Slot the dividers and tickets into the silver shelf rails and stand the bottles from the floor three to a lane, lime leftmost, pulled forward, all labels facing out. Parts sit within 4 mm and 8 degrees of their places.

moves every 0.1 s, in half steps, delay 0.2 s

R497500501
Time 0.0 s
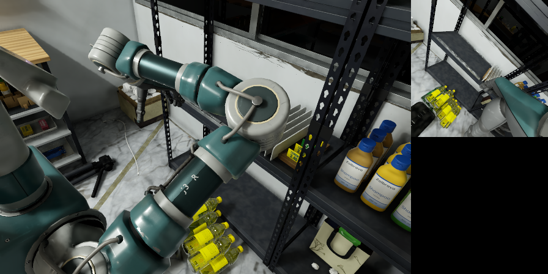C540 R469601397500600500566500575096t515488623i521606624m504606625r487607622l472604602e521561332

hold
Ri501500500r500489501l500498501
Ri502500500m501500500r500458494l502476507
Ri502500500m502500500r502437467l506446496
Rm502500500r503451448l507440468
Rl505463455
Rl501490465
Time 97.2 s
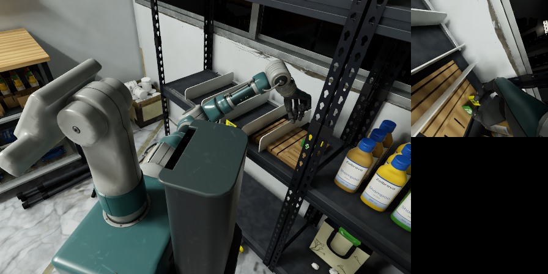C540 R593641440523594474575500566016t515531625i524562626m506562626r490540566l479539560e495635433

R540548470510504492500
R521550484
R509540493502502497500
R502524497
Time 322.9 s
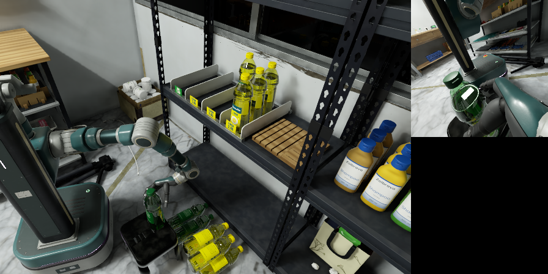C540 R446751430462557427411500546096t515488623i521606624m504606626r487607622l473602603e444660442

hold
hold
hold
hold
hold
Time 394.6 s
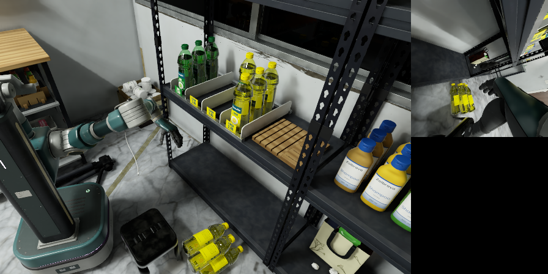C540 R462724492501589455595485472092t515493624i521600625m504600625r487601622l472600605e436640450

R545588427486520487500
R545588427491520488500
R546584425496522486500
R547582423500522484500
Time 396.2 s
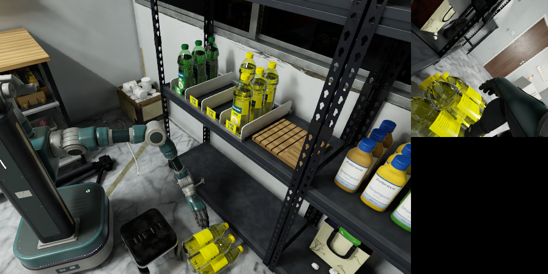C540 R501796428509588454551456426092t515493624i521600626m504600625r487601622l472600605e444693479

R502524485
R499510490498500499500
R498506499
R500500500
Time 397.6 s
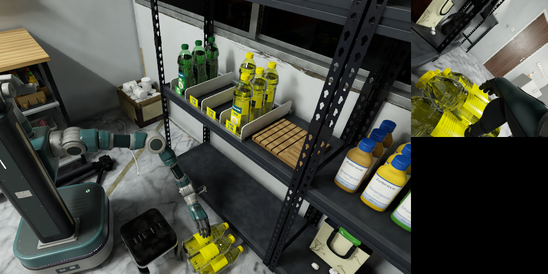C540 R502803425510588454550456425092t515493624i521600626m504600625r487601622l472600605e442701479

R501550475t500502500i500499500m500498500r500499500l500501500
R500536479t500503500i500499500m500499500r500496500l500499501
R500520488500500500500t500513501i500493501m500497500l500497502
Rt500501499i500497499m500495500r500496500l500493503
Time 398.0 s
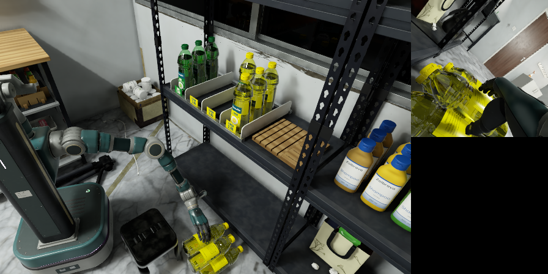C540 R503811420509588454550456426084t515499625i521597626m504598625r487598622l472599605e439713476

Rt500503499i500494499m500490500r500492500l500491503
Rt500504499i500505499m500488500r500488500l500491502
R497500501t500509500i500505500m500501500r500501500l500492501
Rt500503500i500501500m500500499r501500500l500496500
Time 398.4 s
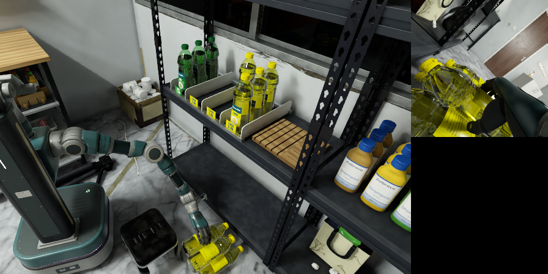C540 R503813419509588454550456425074t515504625i521592625m504593625r487593622l473591608e439715475

Rt501514499i500487500m500496499r500498500l500503500
Rt502527496i499479500m500488499r500495500
Rt503537493i499478499m500486499r500493500
Rr501492500l500498501
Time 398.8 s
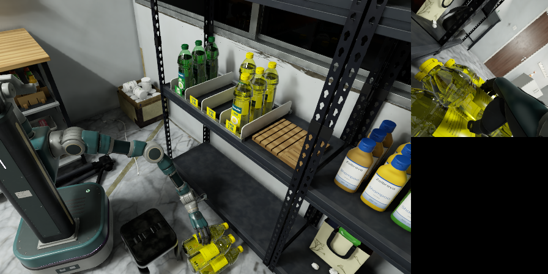C540 R502813419509588454550456426069t515508625i521592625m504592625r487593622l473586609e439715476

Rt503538491i500478498m501484498
R500494500r500493500l500499500
R502476504r500493500l500501500
R509454508m500486498r500493500l500502499
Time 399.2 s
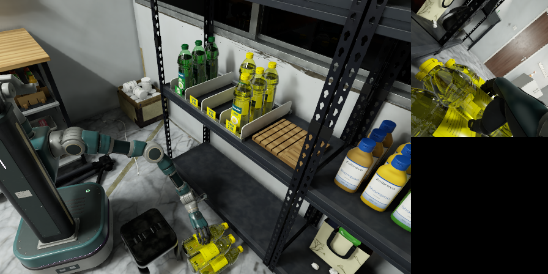C540 R502813419509588454550456426064t515510625i521589625m504590625r487590621l473587610e439715476

R520422509
R524396514499500497500
R528392519497500485500t500540491i499481499m500489499r500494500
R531404518496498472500
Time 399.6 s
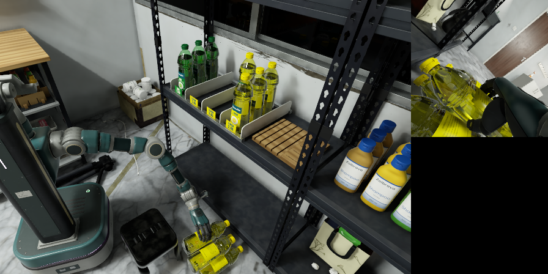C540 R505803421509588454550456425064t517509625i521587625m504588625r487588622l474585610e443701478

R532428516495498458500
R531444514492496447500
R527460513492496442500
R526466511492496438500t499540490r501495500
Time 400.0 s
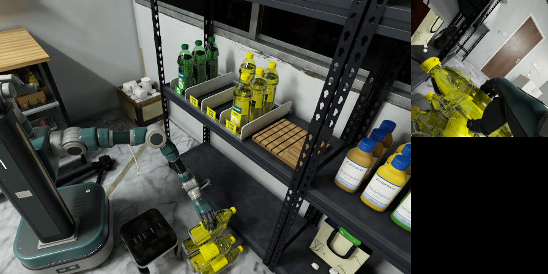C540 R513785425530582451539443428064t517508625i520587626m504587625r487588622l474585610e444692478

R516466509495496437500
R499464506500494437500
R477460503507494444500
R455460502513494450500
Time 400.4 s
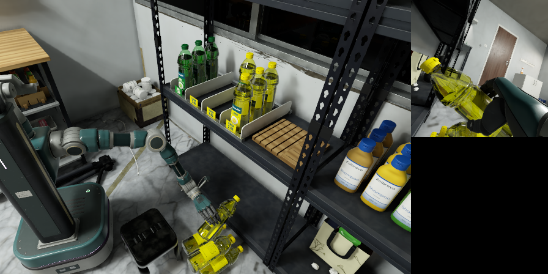C540 R518779426560562449515429431064t515508624i520586626m503587625r487588622l474585610e443699479

R436456499518492457500
R420460497523490465500
R408458495526490471500
R397458493529490475500
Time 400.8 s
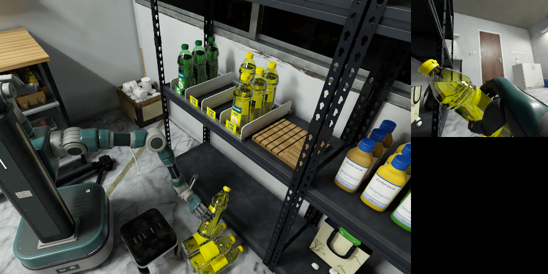C540 R511771427582539457493434426064t513507624i520586626m503587625r487588622l474585610e443697480

R388458493530488480500
R385460491531486483500
R382464491531486486500t506541491i501483498
R381466490533486487500
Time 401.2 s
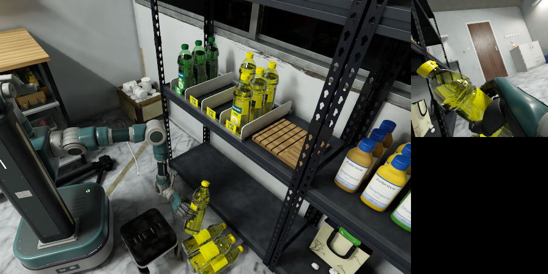C540 R487762427592530474490456411064t511508624i520586626m503587625r487589622l474585610e445682477

R382468491533486487500
R385472491530488488500
R397482491528488488500t507541491r500494500
R410490491524490491500
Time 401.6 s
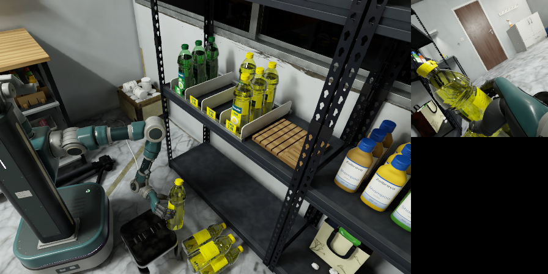C540 R462755427596525492497480402064t512508624i521586625m503588625r487589622l474585610e445682477

R425498493518492492500
R439506494514494492500e485570521
R458516496510496494500t508541491m501488498
R477520500506498497500
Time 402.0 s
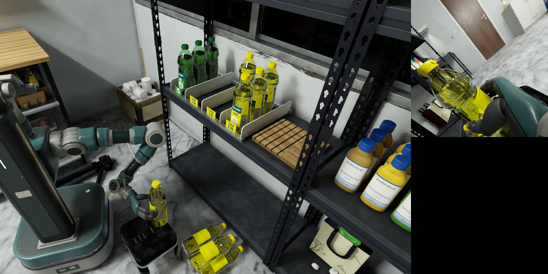C540 R444754426598519503503496400064t512508624i521586625m503588625r487589622l474585610e443696480

R489512498
R496502500501500498500
hold
hold
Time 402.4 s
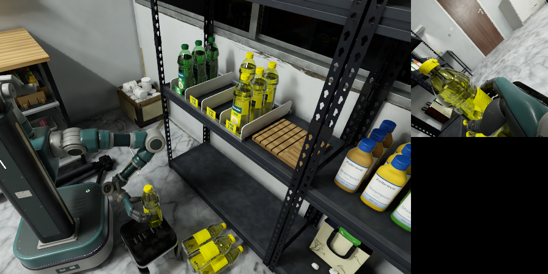C540 R439758426598517505505500400064t514509624i521587625m503588625r487589622l474585610e441703482

hold
hold
R498502503
R495506509500500500500
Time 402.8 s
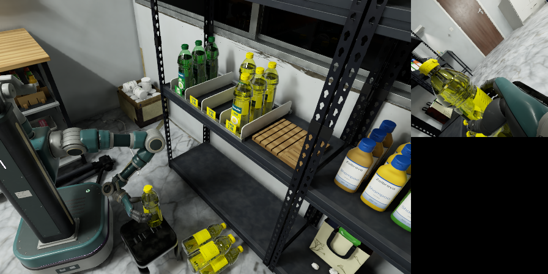C540 R439758426598517505505500400064t514509624i521587625m503588625r487589622l473586610e441702482

R495510509502500501500
R496512507
R498512503
R497510501
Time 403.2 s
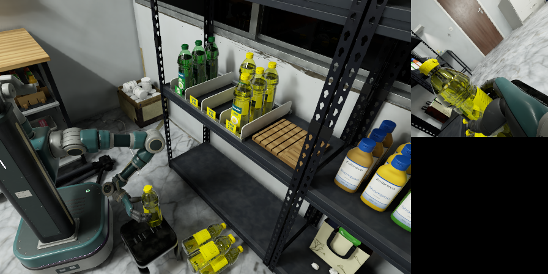C540 R439760427598518505505501400064t514509624i521587625m503588625r487589622l473586610e441704483

R498506499
R498504499t505531495i500486499m501491499r500496500
R500500500t502511500i500495500m500497500r500499500l500501500
Rt500499500i500501500m500501500r500501500
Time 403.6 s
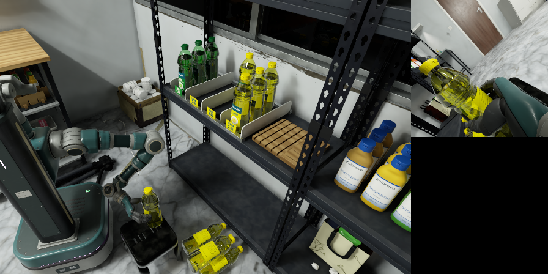C540 R438763428598518505505501400064t514509624i521587625m503588625r487589622l473586610e440706483

Rt500499500i500501500m500501500r500501500
Rt501500500i500502500m500502500r500502500l500502499
Rt502500500i500503500m500502500r500503500l500503499
Rt502497500i500505500m500505500r500505500l500506498
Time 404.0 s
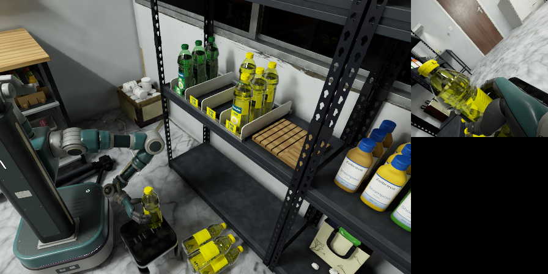C540 R438763428598517505505501400070t513504624i520589625m503590625r486590622l473587610e440706483

Rt502489499i500510500m501510500r501510500l499510496
Rt501491500i501506500m501507500r501507500
Rt501496500i501501500m501502500r501502500
R497500501500502500500t500498501i500501500m500502500r500502500l499506497
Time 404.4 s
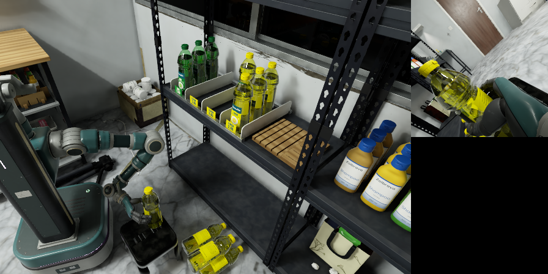C540 R439763428598517505505501400085t515498624i520597625m504598626r487599622l473594607e440706483

R488496500500510500500t500494499i500504500m500507500r500507500l499509495
R481492501498520499500t500493499i500505500m500508500
R481488505497532501500i500506499l499506497
R487486511499544502500l499505498
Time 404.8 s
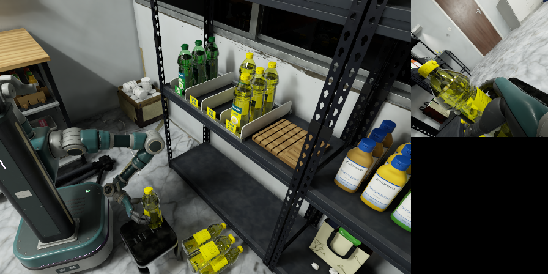C540 R438763427598518502502501400093t515493624i521600625m504601626r487603622l473598606e440705483

R494482518502554501500
R501482522502560501500
R507480523502564504500
R511480520504564505500
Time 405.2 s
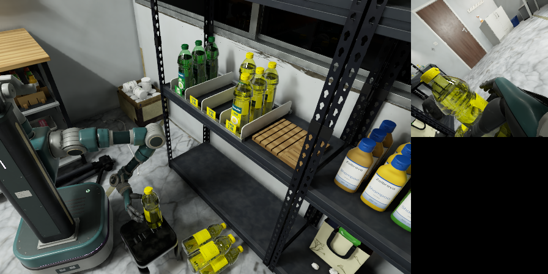C540 R435759429592519466465500406096t515488623i521605624m504606626r487607622l472603603e445687479

R515480518506564506500
R516482516507564504500
R518484513509564505500
R519486511509562505500e501466459
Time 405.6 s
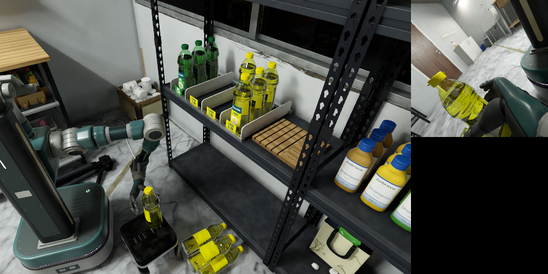C540 R436756431569523432430501429096t515488623i521605624m504607626r487607622l473603603e446673472

R521488508511562504500e500474465
R522490506514562504500e498478471
R524492502515562502500e499486474
R522494501518562501500e500492472
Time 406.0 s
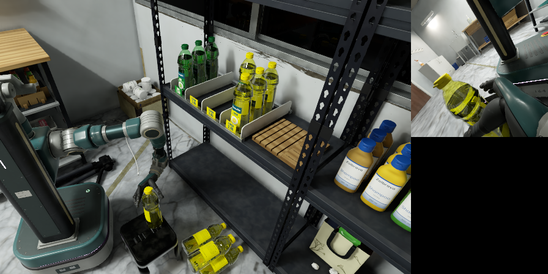C540 R439753433529531410405501470096t515488623i521605624m504607626r487607622l473603603e446664464

R520496498520562498500e500494472
R518496492519560495500e500498468
R518496490519558495500e500500465
R515496490519552495500e500504461
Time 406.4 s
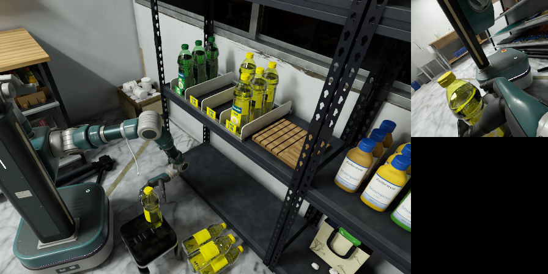C540 R442752433486544411401501517096t515488623i521605624m504607626r487607622l473603603e445661457

R510496492515540495500
R506496494510528494500
R502498497505514499500
R499498497501504498500
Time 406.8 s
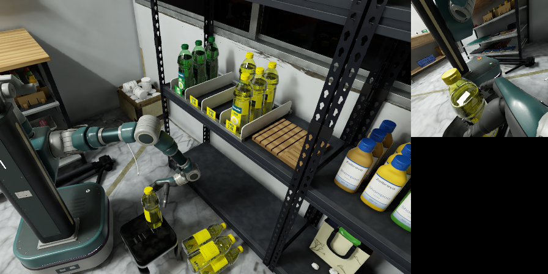C540 R444752432455557431416500555096t515488623i521605624m504607626r487607622l473603603e444660447

hold
R499498502500500500500
hold
hold
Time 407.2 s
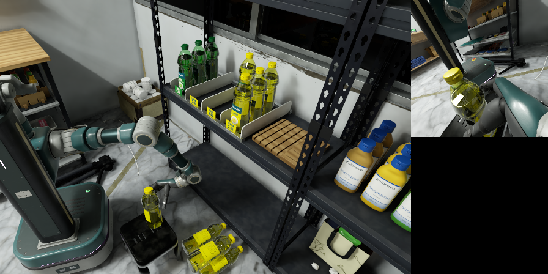C540 R445752431453558434419500558096t515488623i521605624m504607626r487607622l473603603e444660447

R492500493t500507502i500498501m500497500r500497500l500497502
R486500487t500509501i500492501m500491500r500492500l500496502
R486500487t500508501i500496501m500490500r500491500l500496502
R490500489t500506500i500494500m500495500r500495500l500496502
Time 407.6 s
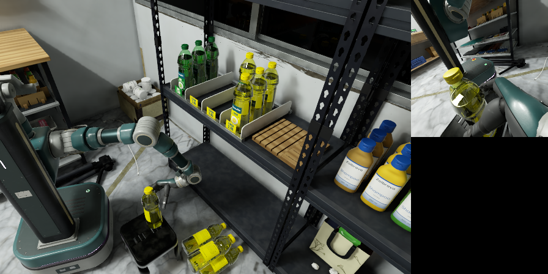C540 R444752431453558434419500558096t515489623i521605624m504606626r487606622l473602603e444660446

R494500494t500509500i500491500m500493500r500493500l500494503
Rt500511500i500489500m500489500r500489500l500492503
Rt500511500i500489500m500488500r500489500l500490503
Rt500511500i500489500m500488500r500489500l500492501
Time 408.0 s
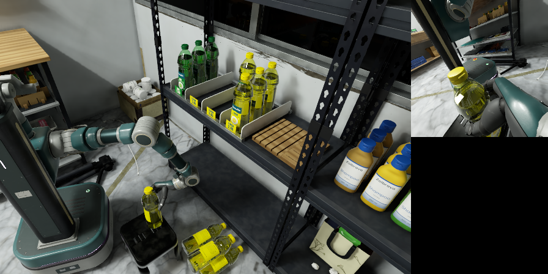C540 R442753429453558434419500558076t515502625i521593626m504594626r487594622l473595607e444660445

Rt500505500i500498500m500499500r500496500l500497500
Rt501520498i500492500m500496499
Rt502535494i499484499m500492498
R497498501t503539492i499481499m500489498
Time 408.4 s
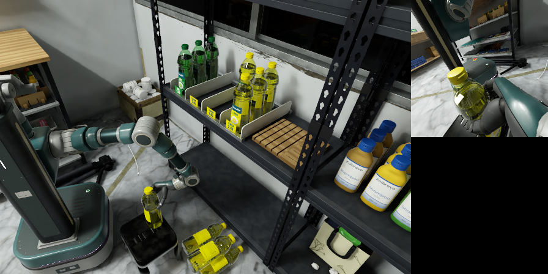C540 R442753429453558434419500558065t515507625i521587626m504587626r487583622l473586609e444660445

Rt503539491i499477498m500486498r500499500l500499500
R497494501i500476497r500496500l500496500
R497470501
R501442503500498500500m501486498r500495499
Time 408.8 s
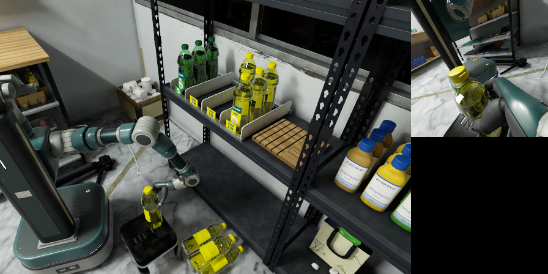C540 R442753429453558434419500558061t515512624i520587626m504587625r487584622l473585609e444659445

R512426516497488501500
R526428534497472501500e489466515
R540466551499456502500
R549506559500444500500
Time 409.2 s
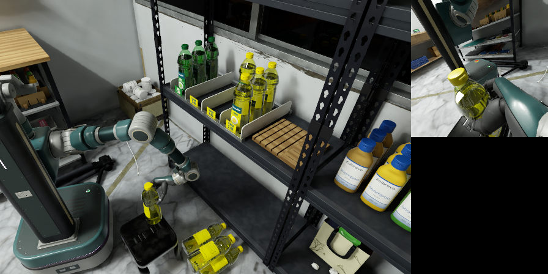C540 R443743430456558432416500555060t512511624i521586625m504587625r487582622l473582609e441652445

R550528562499440502500t507537491i500479498
R547530558500438500500
R545532554500438500500
R541534552500438500500
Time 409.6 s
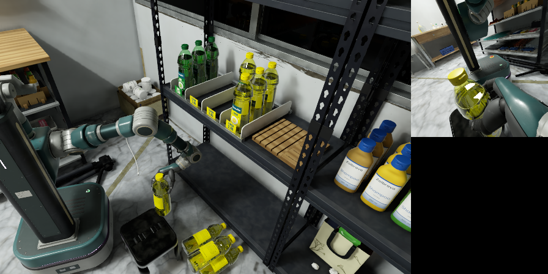C540 R456743442489558419401500513060t513511625i521586625m504587625r487582621l473582609e444656458

R541534549500438500500e509542536
R542532548500438500500e507540527
R541530549500436500500
R536526549500436500500
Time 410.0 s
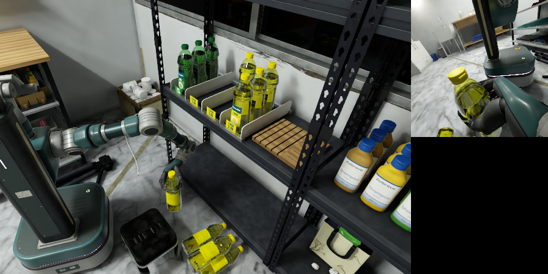C540 R468751453527558423406500467060t514511625i521586625m504587625r487582621l473582609e445664465

R532520549500438500500
R528516551500438500500
R522508554500438500500
R517498558500438500500
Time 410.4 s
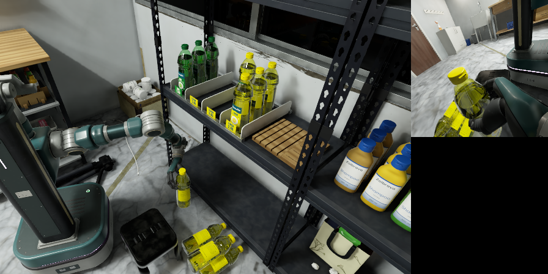C540 R477758465559558444431499428060t514511625i521586625m504586625r487582621l473582609e445668470

R508486562500438500500
R498476566500438500500
R486464571501438498500
R477452575500438500500e497478485
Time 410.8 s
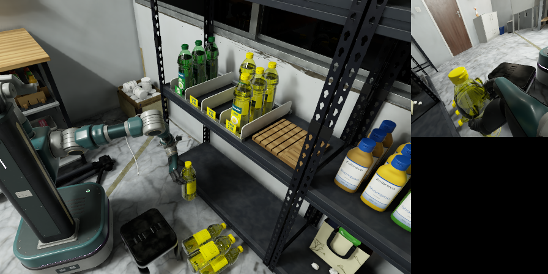C540 R481758479577559476471499404060t514511625i521586625m504586625r487582621l473582609e445666470

R466440578500440500500e497476482
R456430579503442499500
R449422575503446499500
R447420571500452500500t506536492i499479498r500496500
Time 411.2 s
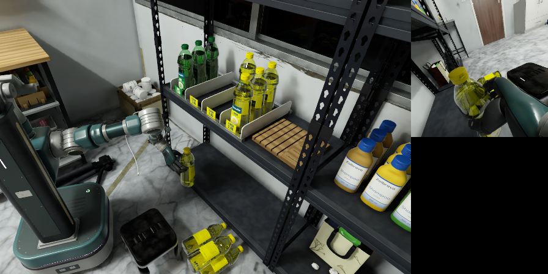C540 R476748498580559513517499401060t514511625i521586625m504586625r487582621l473582609e444660466

R442418568500458500500
R439418564501460498500
R439416561501462498500
R437414560500464500500e495488481
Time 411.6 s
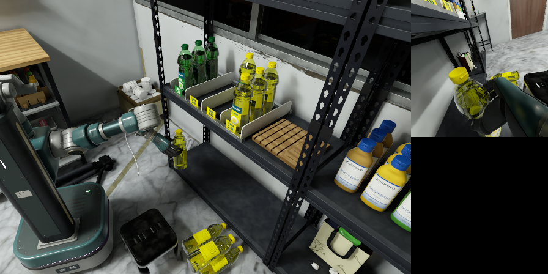C540 R466734513571559537547499412060t515511625i520586625m504586625r487581621l473582609e443654463

R436414558502466501500
R438414554503466499500e489480491
R438410554503466499500e484468495
R436408553500468500500e487472495
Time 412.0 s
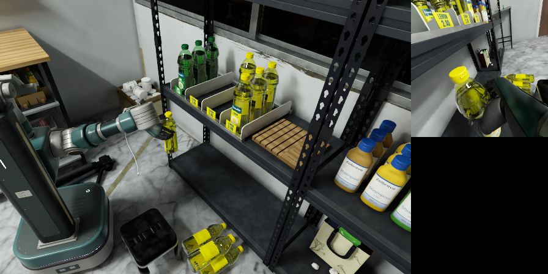C540 R452716527559559555569499427060t516511625i520586625m503586625r487581621l473582609e441650459

R441404549502468501500
R445402547503468499500
R447394543503468499500t504536492m501488498
R452392539502468501500
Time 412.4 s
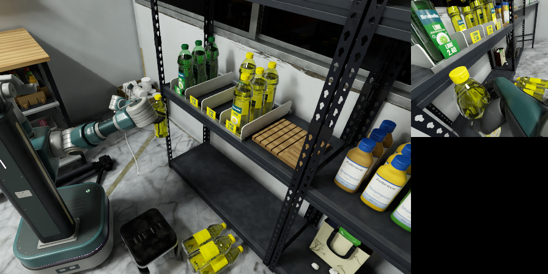C540 R437695540542560569586500448060t516511625i520586625m503586625r487581621l473582609e439644457

R460384530503472499500
R470380520503474499500
R487376502503478499500
R505376484503484499500
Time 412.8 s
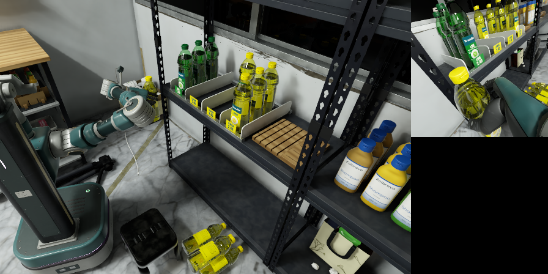C540 R427672549526560576595499468060t515511625i520586625m503586625r487581621l473582609e437641453

R525384461503492499500
R543400446
R558416432503506499500e501520436
R567430425503510499500t503535492i501479498e506534446
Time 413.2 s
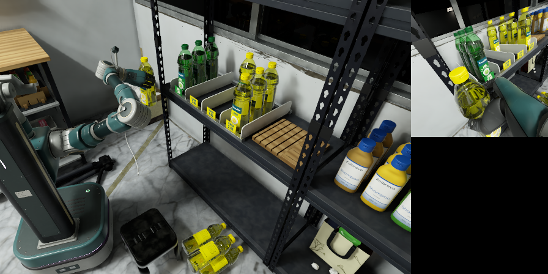C540 R430648544518559578597500477060t515511625i520586625m503586625r487581621l473582609e435640441

R571440421500512500500
R575444423500514500500
R579442428501514498500
R583444433501514498500
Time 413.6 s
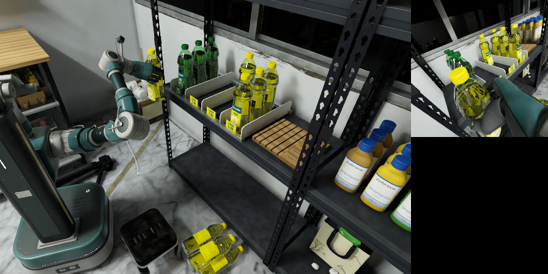C540 R445634528524559577596500470060t514511625i520586625m503586625r487582622l473582609e434645429

R588446440501514498500
R594448451501514498500e505512496
R601454471501512498500e512508516
R606462497500510500500t506535492
